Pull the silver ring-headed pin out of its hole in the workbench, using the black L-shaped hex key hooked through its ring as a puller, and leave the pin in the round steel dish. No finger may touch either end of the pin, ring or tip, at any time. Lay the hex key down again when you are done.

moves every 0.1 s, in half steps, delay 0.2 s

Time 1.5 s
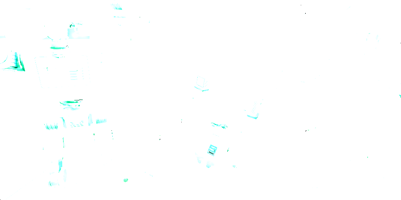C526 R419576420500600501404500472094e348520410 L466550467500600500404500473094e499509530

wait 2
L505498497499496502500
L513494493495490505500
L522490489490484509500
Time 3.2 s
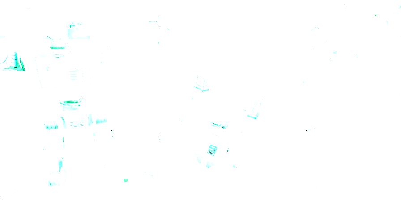C526 R419576420500600501404500472094e348521410 L504549452467586461467451419094e518541533

L559598428522452542500e525580434
Re500500500 L538606419528454539500e519576424
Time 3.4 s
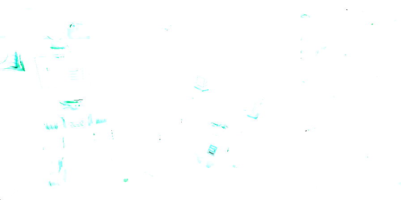C526 R419576420500600501404500472094e348520410 L511553448462582457487450415094e522550529

L520610413533458533500e513566415
L500610405538464528500e505554402
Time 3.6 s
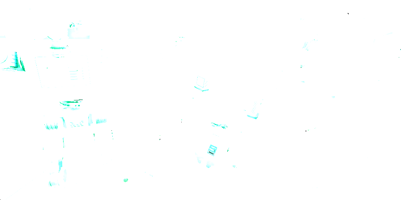C526 R419576420500600501404500472094e348520410 L520566438455578456517459410094e525559522

L483608403540468521500e496546398
L469604405542470513500e489536394
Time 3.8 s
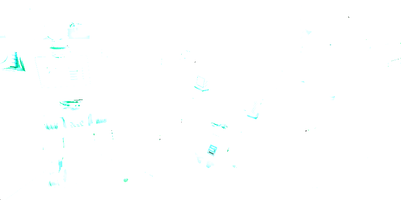C526 R419576420500600500404500472094e348521411 L522574431452577457531470410094e527567513

L460594409542472504500e481524396
L453582415540474497500e475512397
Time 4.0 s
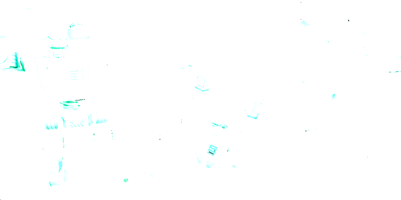C526 R419575420500600500404500472094e348520411 L520589418449578465547491412094e526572501

L453568423538476489500e470500400
L455558431535478483500e466494407
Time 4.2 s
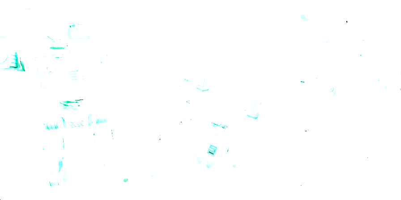C526 R419576420500600500404500472094e348520411 L516599408450582473556507417094e524575490

L460544436529478477500e462490417
L468532444525480474500e461480423
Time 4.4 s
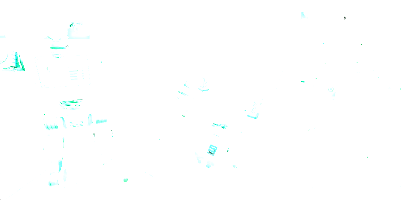C526 R419576420500600500404500472094e348520410 L511607400455587482563517424094e521575479

L474522451520482473500e459478434
L480512458514484472500e462480445
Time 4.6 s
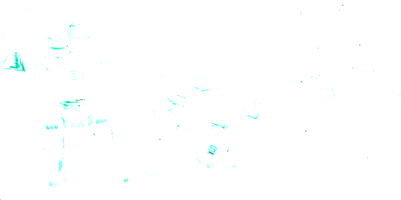C526 R419576420500600501404500472094e348521411 L506612393463592489571520432094e516574469

L483504463510486471500e466476451
L490498467508486473500
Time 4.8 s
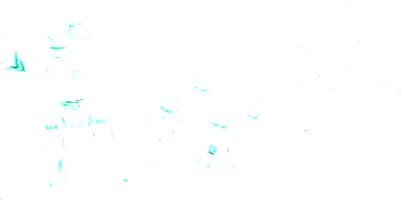C526 R419576420500600501404500472094e348521411 L503615387473596495577518439094e512572462

L493496471505488476500
L495494479502490481500
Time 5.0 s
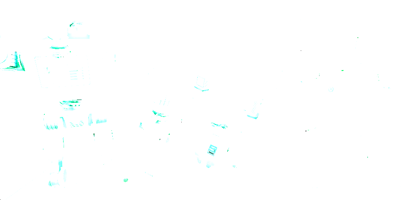C526 R419576420500600501404500472094e348520410 L501616383484599498582512444094e508569456

L497494486501494487500
L500494490500496492500
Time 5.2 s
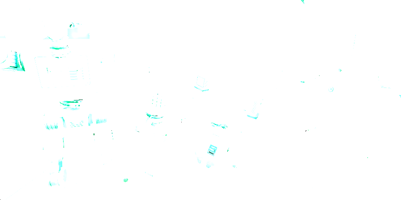C526 R419576420500600501404500472094e348520410 L500615380493600500585506448094e504567452

hold
hold
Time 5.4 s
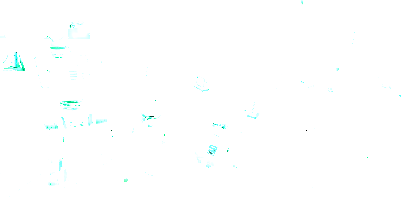C526 R419576420500600501404500472094e348520410 L500615378498600500587502451094e502566450

L498502500500500500460
L501512504500500500460
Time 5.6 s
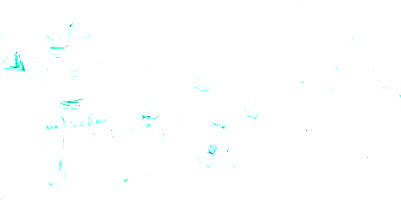C526 R419576420500600501404500472094e348520410 L500614378500600500587500451094e502566450

L504526509500500500460
L509544512
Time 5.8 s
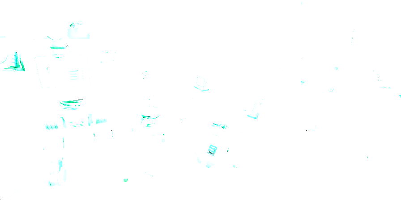C526 R419576420500600501404500472094e348520410 L500614378500600500587500451094e502566450

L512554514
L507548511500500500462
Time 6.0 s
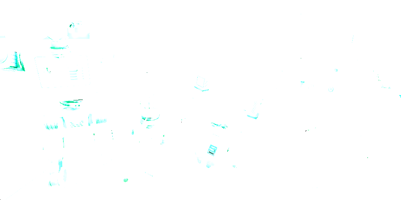C526 R419576420500600501404500472094e348520410 L500617379500600500587500452094e503568451

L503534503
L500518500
